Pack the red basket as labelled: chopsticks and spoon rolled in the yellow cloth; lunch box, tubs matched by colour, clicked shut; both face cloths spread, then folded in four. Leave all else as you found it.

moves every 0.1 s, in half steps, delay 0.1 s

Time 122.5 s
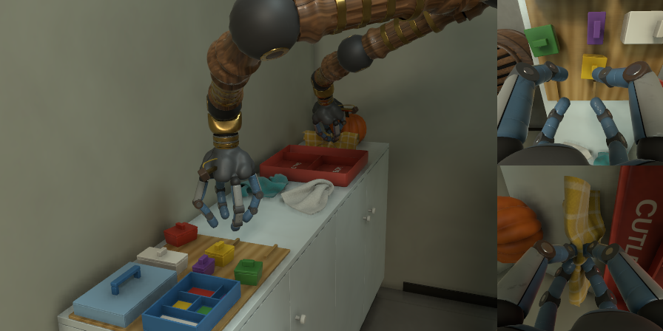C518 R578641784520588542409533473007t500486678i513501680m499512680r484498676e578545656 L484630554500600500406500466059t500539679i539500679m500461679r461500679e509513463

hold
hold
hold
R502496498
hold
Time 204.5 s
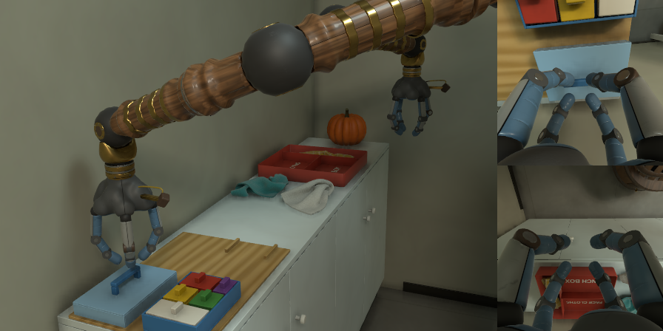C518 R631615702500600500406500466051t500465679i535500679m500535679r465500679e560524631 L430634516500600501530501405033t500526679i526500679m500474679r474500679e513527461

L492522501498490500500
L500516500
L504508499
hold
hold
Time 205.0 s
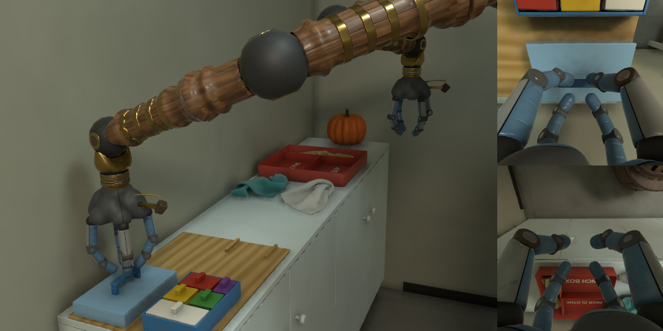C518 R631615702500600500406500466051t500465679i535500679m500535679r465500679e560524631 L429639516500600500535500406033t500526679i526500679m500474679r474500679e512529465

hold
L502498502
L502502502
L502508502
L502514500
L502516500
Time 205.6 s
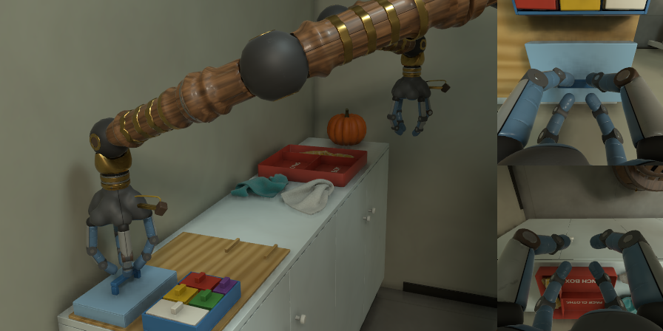C518 R631615702500600500406500466051t500465679i535500679m500535679r465500679e560524631 L429640516500600500534500406033t500526679i526500679m500474679r474500679e512530466

L502516502
L502516502
L504512501
L504504501
hold
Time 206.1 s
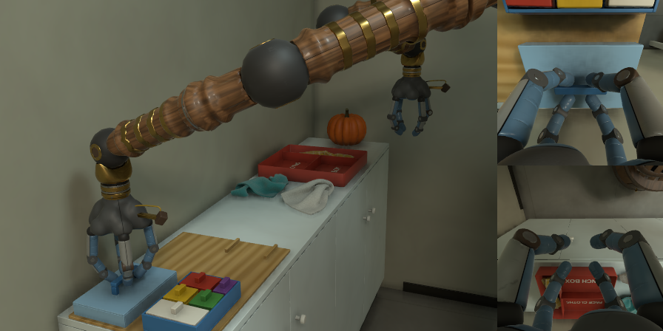C518 R631615702500600500406500466051t500465679i535500679m500535679r465500679e560524631 L429645516500600500534500406033t500526679i526500679m500474679r474500679e512533468

hold
Lt500495500i495500500m500505500r504500500
hold
Lt500495500i495500500m500505500r505500500
Lt500499499i499500499m500502499r501500499
Lt500493496i489500494m500511494r511500494
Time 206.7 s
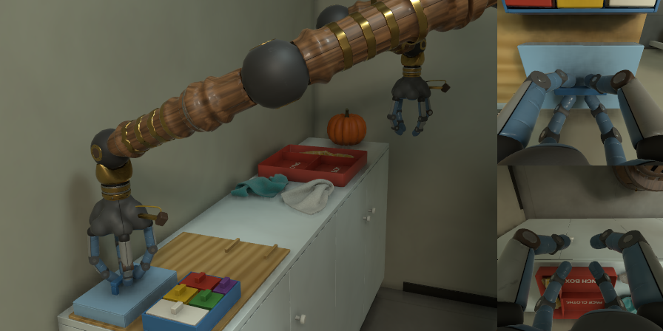C518 R631615702500600500406500466051t500465679i535500679m500535679r465500679e560524631 L429645516500600500534500406027t500523679i523500679m500476680r476500679e512533468

Lt500486492i479500488m500522488r521500488
Lt500481489i472499483m501528483r528500483
Li475498484r525502484
Li477496485m503524485r523504485
Lm504523485r522506486
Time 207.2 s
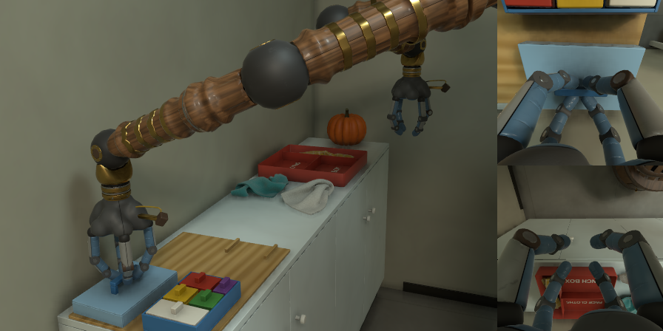C518 R631615702500600500406500466051t500465679i535500679m500535679r465500679e560524631 L429645516500600500534500406019t500520677i518503677m498481677r481497676e512533468

Li477495486r522506487
Lr522507487
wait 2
Lt500483490i477494486m505523486r522508486
hold
Li477493486m506523486r522509486
L504494501
Li477492486r522510486
hold
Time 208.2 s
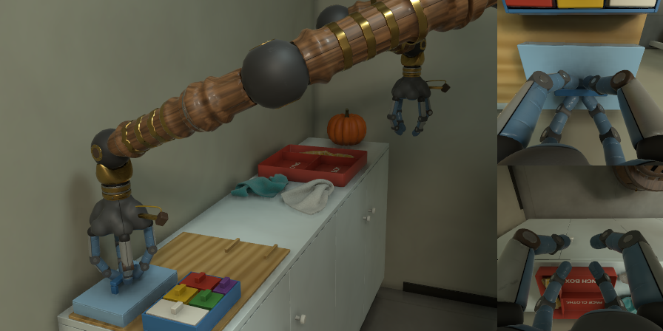C518 R631615702500600500406500466051t500465679i535500679m500535679r465500679e560524631 L429645516500600500534500406019t500520677i518502677m498481677r481498676e512533468

hold
L504488501i477492486m507523486r522511487
L504478501
L502466500i477491486m508523486r522512486
L502458500e494476497
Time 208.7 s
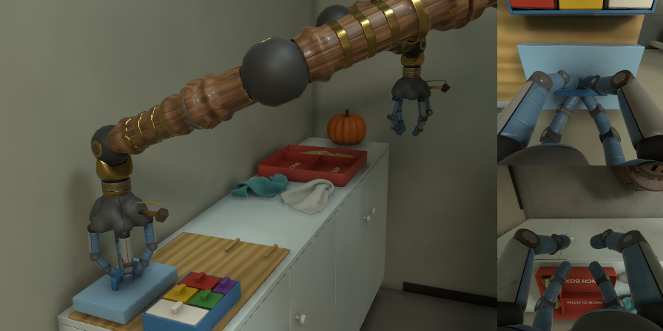C518 R631615702500600500406500466051t500465679i535500679m500535679r465500679e560524631 L429641516500600500535500406019t500520677i519502677m498481677r481498677e512531466

L504452499e491472495
L504450499i477490486r522513486
L508450499
L514454498
L523464491t499482489i477490485m509523485r522514485
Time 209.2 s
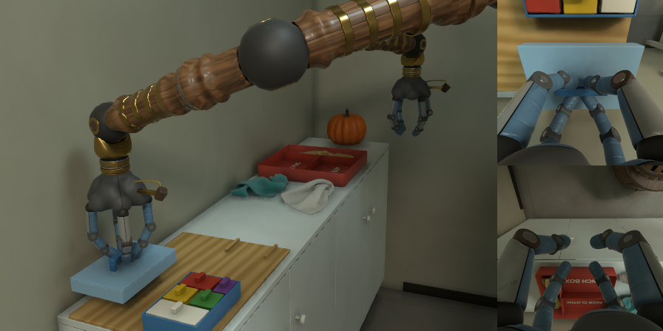C518 R631615702500600500406500466051t500465679i535500679m500535679r465500679e560524631 L430629516500600500534500406019t500520677i519502677m498481677r480499677e512523460

L536476485
L544488482e513490464
L544494482t499482489i477489485m510522486r522515486e512492468
L544496482500498498500e514496470
L546498482e518500467
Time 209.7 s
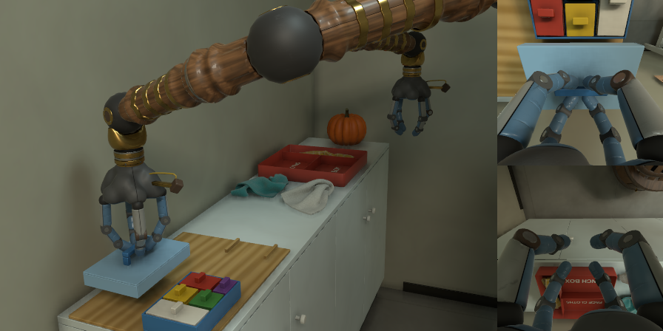C518 R631615702500600500406500466051t500465679i535500679m500535679r465500679e560524631 L440626511500600500535500406019t500520677i519502677m498481677r480499677e516520448

L546496482e518498467
L546496482e514498472
L546496482500500500500e518500469
L546498482t499482489i477488485m511522486r522516486e516496472
L544498482
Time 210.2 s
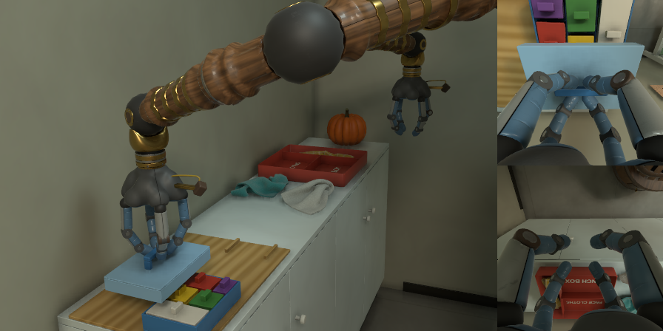C518 R631615702500600500406500466051t500465679i535500679m500535679r465500679e560524631 L452626506499600500535500406019t500520677i519502677m498481677r480499677e522519437

L544496482
L546498480
L546498482t499482489i477487485m512522486
L544500482500498498500
L542504482
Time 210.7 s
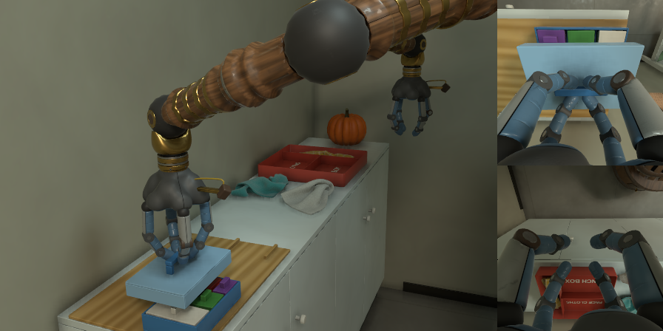C518 R631615702500600500406500466051t500465679i535500679m500535679r465500679e560524631 L464626500500600500536500407019t500520677i519501677m498481677r480499677e529518427

L531514488e511504489
L517522494t499482489m513523486
L508520499
L504514501
L502506502
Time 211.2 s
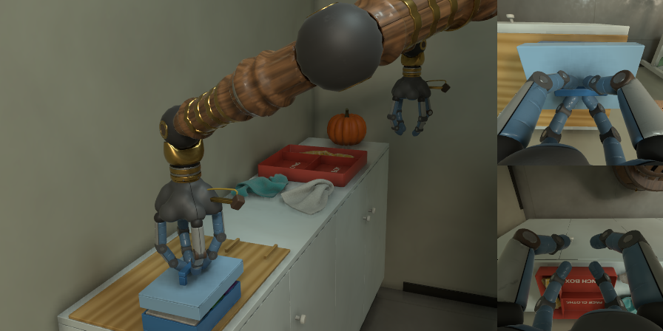C518 R631615702500600500406500466051t500465679i535500679m500535679r465500679e560524631 L468632498500600500536500407020t500520677i519501677m498481677r480499677e531520426

Lt499482489i477486485m514523485
Lt499482489
L502496500t499482489
Lt499482489
Lt499482489
Lt499482489m515523485
Lt499482489
L502498502t499482489i477485485
Lt499482489
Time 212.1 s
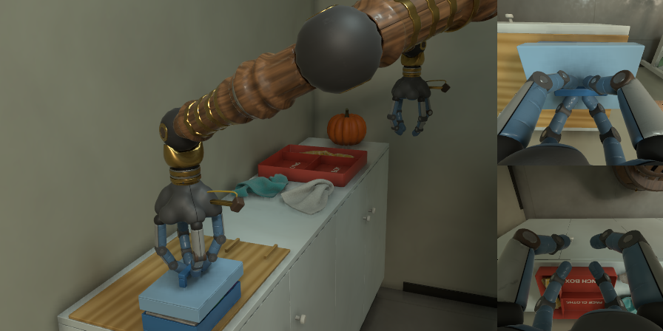C518 R631615702500600500406500466051t500465679i535500679m500535679r465500679e560524631 L468632498500600500536500407020t500520677i519501677m498481677r480499677e531521426

Lt498481489
L502496500t498481488
L502498500t498481488m516523484r521516486
L502500500500502502500t498481488
L502502502t498482488
L502500502500502500500t498482488
L502502500t498482489
L502502500500502500500t498482489
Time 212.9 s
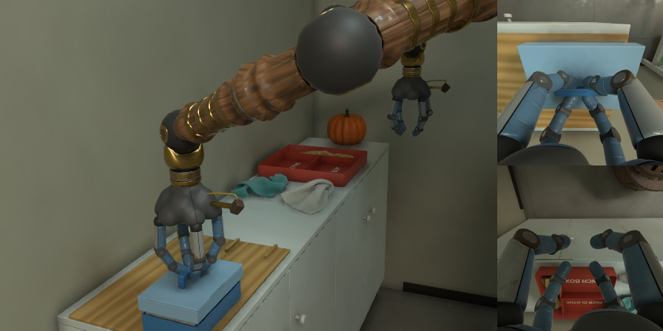C518 R631615702500600500406500466051t500465679i535500679m500535679r465500679e560524631 L467633498500600500535500406020t500520677i519501677m498481677r480499677e531521426

Lt498482489
Lt498482489
Lt498482489
Lt498482489
Lt498482489
L502498502t498482489
L504500501t498482489
L504502501t498482489
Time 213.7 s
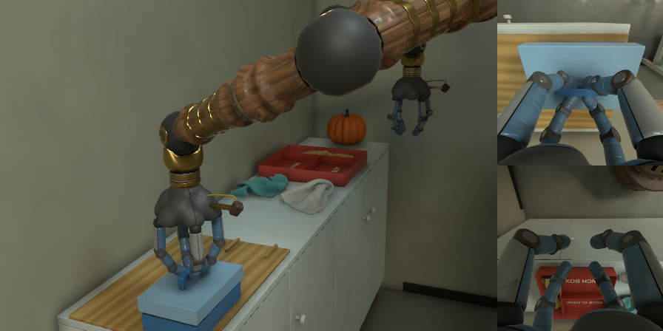C518 R631615702500600500406500466051t500465679i535500679m500535679r465500679e560524631 L467634498500600500534500406020t500520677i519501677m498481677r480499677e531522426

L502504500t498482489
L502504500t498482489
L504504501t498482489
L502504502t498482489
L502504500t498482489
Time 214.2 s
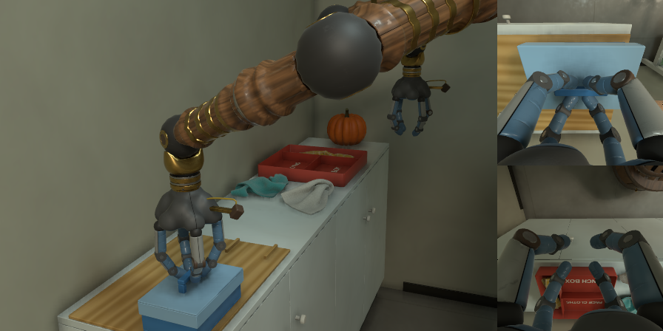C518 R631615702500600500406500466051t500465679i535500679m500535679r465500679e560524631 L468636498500600500534500406020t500520677i519501677m498481677r481499677e531523427

L502504500t498482489
L502504500t498482489i477485484
L502502502t498482489
L504502501t498482489
L504504499t498482489
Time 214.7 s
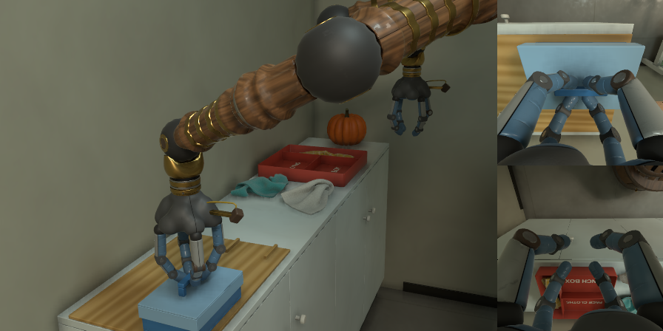C518 R631615702500600500406500466051t500465679i535500679m500535679r465500679e560524631 L467637498500600500534500406020t500520677i519501677m498481677r481499677e531524427

L504506499t498482489
L504510499t498482489
L502498500t498482489
Lt498482489
Lt498482489
